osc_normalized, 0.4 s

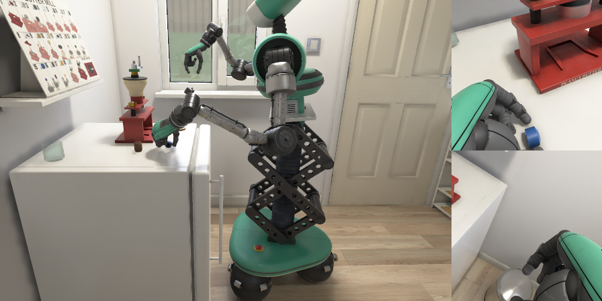R 459 -104 1071, -3 15 -99, 98 20 1, 17, tips 15 24 124, 15 70 125, 7 43 74, -10 41 66, -21 39 60. L 423 395 867, 6 -49 -87, -99 -12 0, 19, tips 15 -23 125, 15 -70 126, 6 -43 71, -10 -40 63, -21 -39 57. Base. Camera 56 1368 1219, 15 -93 -35, -99 -16 2

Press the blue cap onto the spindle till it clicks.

[0.000, 0.000, 0.000, 0.000, 0.000, 0.000, 0.65, 0.000, 0.000, 0.000, 0.000, 0.000, 0.000, 0.000, 0.000, 0.000, 0.000, 0.000, 0.000, 0.000, 0.000, 0.000, -0.002, -0.003, 0.009, 0.049, 0.006, 0.000, 0.61, 0.000, 0.000, 0.000, 0.000, 0.000, 0.000, 0.002, 0.001, 0.011, 0.001, 0.001, 0.007, 0.000, 0.002, 0.014, 0.000, 0.000, 0.000]
